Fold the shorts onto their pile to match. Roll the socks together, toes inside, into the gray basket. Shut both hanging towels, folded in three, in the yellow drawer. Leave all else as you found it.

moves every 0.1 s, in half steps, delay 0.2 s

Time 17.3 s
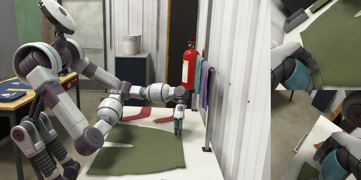C515 R467666656500600500512500599050t521523653i530593654m506593654e443641523 L569666614500600500513500599049t522477653i530407655m506407654e478620691

R500530500 L502530496
R500522500 L502522498
R500516500 L500516500
R500514500 L500520500m500499501
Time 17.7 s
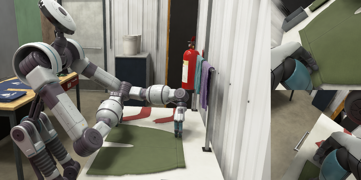C515 R468670656500600500512500599050t521523653i530593654m506593654e441642523 L569670614500600500513500599049t522477653i530407655m506408654e478621690

R502516500 Lm500498501
L502520502
hold
R502514498 Li500497501m500496501
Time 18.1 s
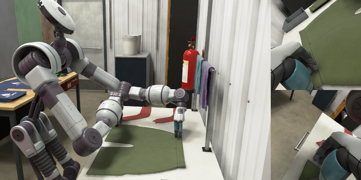C515 R467671656500600499512501599051t520522653i530593654m506593654e441642523 L569670613500600498513501599048t522477653i530409654m506409654e478621690

Rt502501501i500500501
R502512498t501503500i500498500m500498500 L502516502t500498500i500499501m500499501
R502508498t501505500m500499500 L502510502t500494499i500502500m500501500
R502506498t502514498i500492498m500496499 L502508502t501487498i500507499m500504500
Rt503525495i500485497m500493498 Lt501479496i500513498m500507499
Rt504532492i500481496m500489498 L500508504t499502501i500500501m500500501
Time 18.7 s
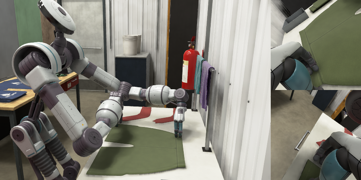C515 R467670656500600499512501599047t520524653i530591654m506592654e441642523 L569670613500600498513502599043t522473653i530409654m506409654e478622690

Rt500494502i500505502m500502502 Lt499505502i500499501m500499501
Rt499486504i500508503m500503502 Lt500502501i500501500m500501500
Rt499492503i500504502m500501501 L500508502t500497500i500502500m500502500
Rt500503500i500497500m500496500 Lt500504500i500498500m500500501
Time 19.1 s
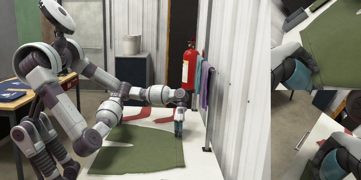C515 R467671656500600500512500599021t522542651i530580653m506586654e441643523 L569670613500600499513501599035t521468653i530414654m506412654e478622690

Rt500503500m500497500 Lt500504501i500500501m500501501
Rt500501500i500498500 Lt500503500
Rt500502500i500499500m500498500 Lt500497500i500502500m500503500
Rt500501500 Lt500495499i500503499m500501499
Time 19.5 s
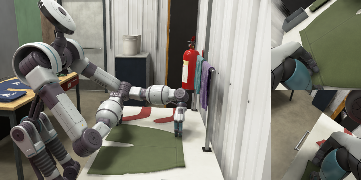C515 R467671656500600500512500599022t522540652i529580654m506584654e441642523 L569670613500600499513501599035t521469653i530414655m506414654e478622690

Lt501487497i500508498m500504499
Rt500500501 Lt502481495i500513497m500506498
Rt500504500i500497500m500499500 Lt502475492i500517495m500508497
Rt501510498i500493499m500496499 Lt502479492i500516495m500508497
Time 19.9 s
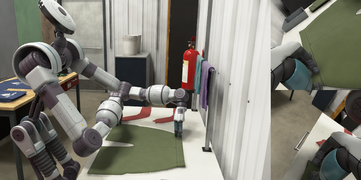C515 R467671656500600500512500599020t522540652i529579654m506582654e441642523 L569670613500600499513501599021t522460651i530419654m506417654e478622690

Rt502520493i500487496m500493497 Lt501484494i500512496m500507498
Rt502521492i500486495m500491497 Lm500505499
Rt502520492i500486495m500492498 Lt502490496i499511497m500504500
Rt502518493 Lt502489496i499513496m500504500
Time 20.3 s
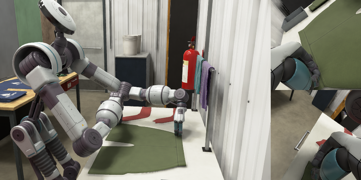C515 R467671656500600500512500599002t523552649i530571652m506577652e441642523 L569671614500600500513500599000t522442646i530429651m506427650e478622690

Rt502519492i499485495m500496499 Lt502488495i500514495m500504500
Rt503520491i499484494m501495498 Lt503486495i500515495m500504500
Ri499483494m501495499 Lt503486494i500516494m500504499
Rt503521491m500495499 Lt503485494i499516494m500504499
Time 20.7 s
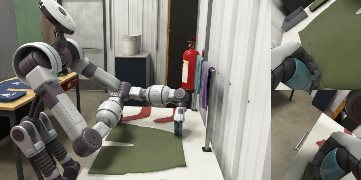C515 R467671656500600500512500599000t522554649i530571653m506572651e441642523 L569670614500600500513500599000t522442647i530430652m506431651e478622690

Ri500482494m500495499 Lt503484493i499517494m500504499
Rt503522490i500482493m500494498
Rt503523490i500481493 Lt503483492i499518493m500504499
Rm500494498 Lt503482492
hold
Rt503524489i498481492m501493497 Li498518493m501504499
Lt503481491
R502504500 L500504500i498519492
R502494500 L500498500m500504498
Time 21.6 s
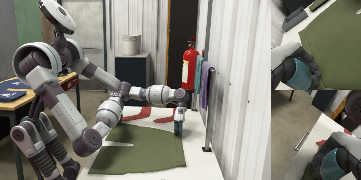C515 R467671656500600500512500599000t522554650i531569654m506570652e441642523 L569670614500600500513500599000t522441648i531431653m506435651e478621690

R502482500 L502488500
R502472500 L502474500
R500466498 L500466498
R500460496 L498464496i499520492
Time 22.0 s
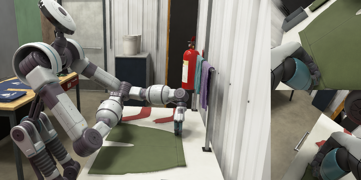C515 R467669656500600500512500599000t521554650i530569654m506569652e441642523 L569669614500600500513500599000t521442649i530431654m506436651e478621690

R500460496 L497466494t500511505i500499501m500496503
R500474498 L502478496t500508505i501502501m500499503
Lt500505503i502504500m500500502
R500500502 L500502500t501501500m500499500
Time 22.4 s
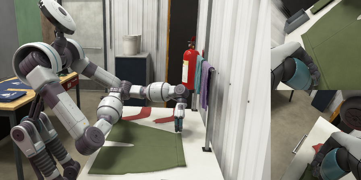C515 R467661655500600500512500599000t521554650i530569654m506569652e444640523 L569662613500600500513500599000t521443650i528430654m506435652e479620691

Lt502485495i499510496m500504498
Lt503474489i499517492m500508496
Lt504471487i499519491m500510496
Lt503480491i499514494m501505498
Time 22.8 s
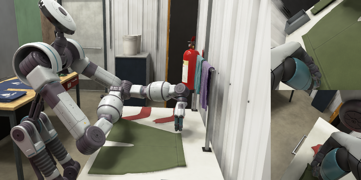C515 R468660656500600500512500599000t521554650i530569654m506569652e445639523 L569661613500600500513500599000t521448652i530434654m506434653e479619691

R500500500 L500500500t502488495i499509496m501502499
Lt501496498i499504499m500499501
L500500502t500499499i500501500m499496501
L500504504t500514501i501488501m499490501
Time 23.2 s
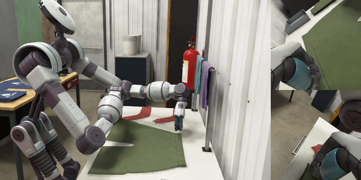C515 R467660656500600500512500599000t521554650i530569654m506569652e445639523 L569661613500600500513500599000t521445652i530434654m506437653e479619691

L500506504498500500500t500527502i501477502m499475502
L498506504t500533501i500476501m500473501
L499506506496500500500i499480499
L501506508i499490499m501490500
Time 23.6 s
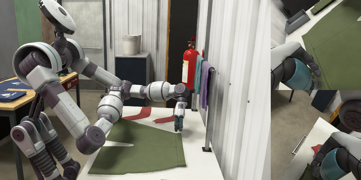C515 R467660655500600500512500599000t521554650i530569654m506569652e445639523 L569661613500600500513500599015t521459653i532422656m505425654e479619691

L501510508496500500500
L501508506m500498500
L499510508496500500500t501500501
L499508508496500500500t501499501i499501500
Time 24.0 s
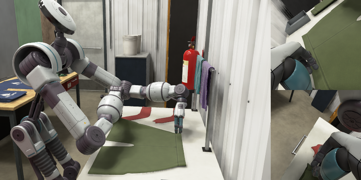C515 R467660656500600500512500599000t521554650i530569654m506569652e445639523 L569663614500600497513503599057t521481653i531403655m506405655e478620692

L499510508496500500500i499501499
L501510506496500500500
L500510504
L500510504498500500500
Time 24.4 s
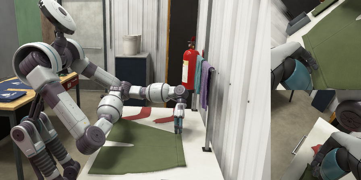C515 R467660656500600500512500599000t521554650i530569654m506569652e445639523 L569664616500600495513505599056t521481653i530404655m505404655e477621693

L500508502
L500506504
L500506502
L500506502
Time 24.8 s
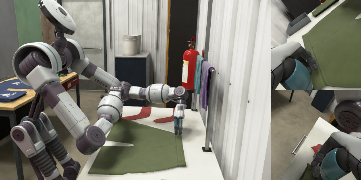C515 R467660655500600500512500599000t521554650i530569654m506569652e445639523 L569666617499600493513507599056t521481654i530404654m505404655e477622693

L500506500498500500500
L500504500
L500508500
L498514500
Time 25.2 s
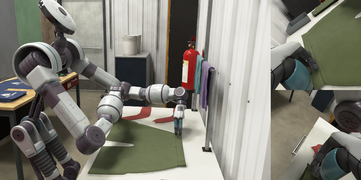C515 R467660655500600500512500599000t521554650i530569654m506569652e445639523 L569668617499600493513507599056t521481654i530404654m505404655e476622693

L498520500
L500520500
L500518500
hold
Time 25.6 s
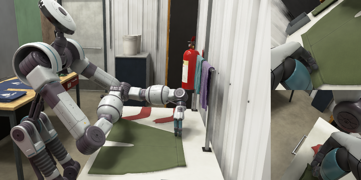C515 R467660656500600500512500599000t521554650i530569654m506569652e445639523 L569669617499600492513508599056t521481653i530404654m505404655e476623692

L500518500t500497500i500503501m500503500
Lt500495499i500503500m500502499
Lt501487498i500507499m500505499
Lt501480497i500511498m500507498
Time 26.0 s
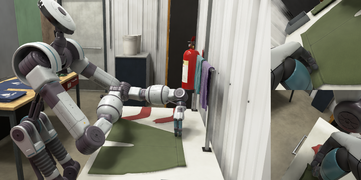C515 R467660655500600500512500599000t521554650i530569654m506569652e445639523 L569670617500600493513506599055t522480653i530404655m505405655e476623692

L500516498t501478497i500512498m500507499
Lt502477496i500512498m501508499
Lt501489498i500506499
Rt504524489 Lt500501501i500500501m500504500
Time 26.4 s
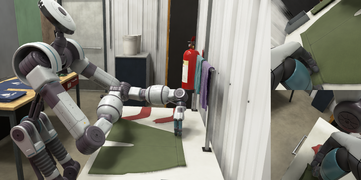C515 R467660656500600500512500599000t521554650i530569654m506569652e445640523 L569670617500600494513506599031t522466651i530416653m506412653e476623692

Lt499507502m500502501
Lt499509503i500497502
Li500498501
Lt499508503i500498501
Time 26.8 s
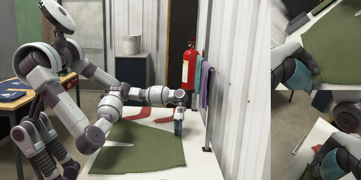C515 R467660655500600500512500599000t521554650i530569654m506569652e445639523 L569671617500600492513508599017t523456650i530420653m506417653e476623692

Lt499508503m500500501
Lt499507503m500499501
Lt499503501i500502500m500501500
Lt499500500i500504499m500502499
Lt499500500i500504499m500503499
Lt500495499i500506498m500504499
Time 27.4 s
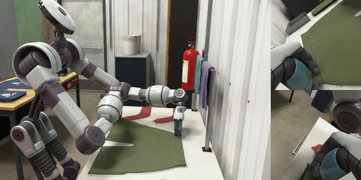C515 R467660655500600500512500599000t521554650i530569654m506569652e445639523 L569670617500600492513508599018t523457651i530420654m506417654e476623692

Lt501488496i500510497m500506498
Lt502478492i500516495m500509497
Lt502480492i500514495m500508498
Lt501485494i500512496
